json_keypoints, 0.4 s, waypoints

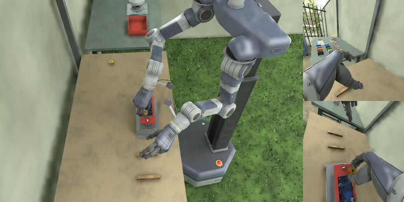R 462 143 137, 0 -1 -100, 70 71 -1, 21, tips 15 28 124, 24 63 125, 6 65 125, -10 43 56, -22 42 51. L 500 382 221, 74 -12 -66, -39 -88 -27, 85, tips 15 4 125, 24 -97 125, 6 -97 125, -10 -40 66, -21 -39 59. Base. Camera 572 900 1154, -12 -62 -77, -98 20 -1
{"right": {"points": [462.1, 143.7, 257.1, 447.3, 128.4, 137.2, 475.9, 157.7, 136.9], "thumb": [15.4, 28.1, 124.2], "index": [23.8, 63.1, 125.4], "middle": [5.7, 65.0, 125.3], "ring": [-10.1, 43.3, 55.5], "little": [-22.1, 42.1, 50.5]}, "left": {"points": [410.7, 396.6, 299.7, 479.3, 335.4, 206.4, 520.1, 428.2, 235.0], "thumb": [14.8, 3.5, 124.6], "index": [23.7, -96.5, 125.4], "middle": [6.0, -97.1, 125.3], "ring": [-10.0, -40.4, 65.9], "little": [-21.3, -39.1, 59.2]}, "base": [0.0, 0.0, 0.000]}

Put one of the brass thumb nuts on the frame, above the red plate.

{"right": {"points": [454.3, 166.2, 248.7, 445.0, 157.0, 128.7, 463.2, 175.6, 128.7], "thumb": [16.4, 42.0, 120.3], "index": [22.6, 55.7, 123.3], "middle": [5.6, 57.3, 122.4], "ring": [-10.2, 43.5, 55.4], "little": [-21.7, 42.1, 50.4]}, "left": {"points": [410.6, 396.5, 300.2, 479.3, 335.3, 206.8, 520.2, 428.1, 235.6], "index": [23.8, -96.0, 125.2], "middle": [5.9, -96.8, 125.3], "ring": [-10.1, -40.4, 65.4], "little": [-21.1, -39.0, 59.2]}, "base": [0.1, 0.0, 0.000]}
